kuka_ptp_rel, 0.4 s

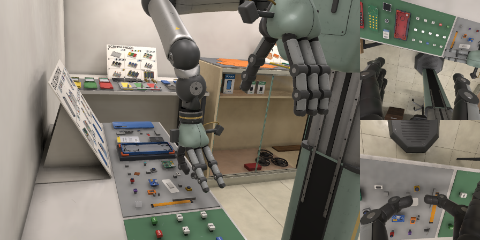R joints 83 23 -117 109 -56 -12 79, 398 -52 905, -4 13 -99, -5 99 13, 18, tips 0 -22 129, 23 103 129, 0 14 131, -23 103 129. L joints 138 40 -126 131 -65 24 -95, 409 198 1190, 0 0 -100, 0 -100 0, 126, tips 0 76 145, 23 -74 147, 0 -74 147, -23 -74 147. Torso joints 879. Base. Camera 769 556 1282, -45 -84 -30, -89 44 9

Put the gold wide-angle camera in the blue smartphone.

R: PTP_REL {A1 -1.28, A2 -0.53, A3 -0.44, A4 -1.42, A5 0.85, A6 -0.64, A7 -0.96}
R: GRIP(13.8)
R: SET_thumb({thumb_x 0.0, thumb_y 1.3, thumb_z -0.9})
R: SET_middle({middle_x 0.0, middle_y -3.4, middle_z -2.1})
